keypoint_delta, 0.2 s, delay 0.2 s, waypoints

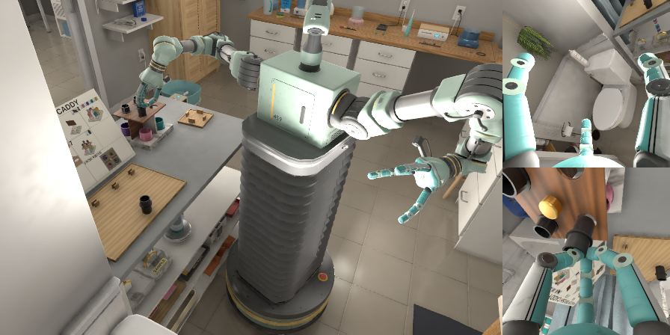R -406 702 1252, -43 87 -23, 48 1 -88, 1, tips 0 -9 146, 7 4 146, -7 4 146. L 382 577 652, -93 21 -31, -25 29 93, 142, tips 0 82 147, 71 -41 147, -71 -41 147. Base. Camera 897, 3 63 78, 100 -5 0

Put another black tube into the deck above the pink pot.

R500512499502500498498500506t500508496i496493497m503494497 L500500500501500500501500500 B500500500
